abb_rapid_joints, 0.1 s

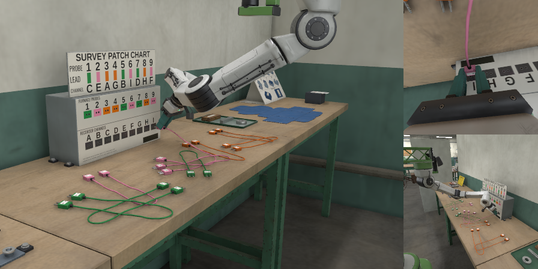R joints -29 56 75 81 -27 -72 -48, 969 -133 79, 59 1 -81, -1 100 0, 24. Torso joints 531. Base. Camera -16 1195 449, 50 -83 -24, -86 -52 2
MoveAbsJ [-28.9,55.7,74.8,80.7,-27.3,-71.8,-47.6], vmax, fine, tool0;
g_MoveTo 23.7;
Set_torso [531.3];
Set_base [0.0,0.0,0.0];

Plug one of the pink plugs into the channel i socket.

MoveAbsJ [-27.9,56.0,73.8,78.2,-28.0,-70.5,-46.6], vmax, fine, tool0;
g_MoveTo 13.9;
Set_base [0.2,0.0,0.0];
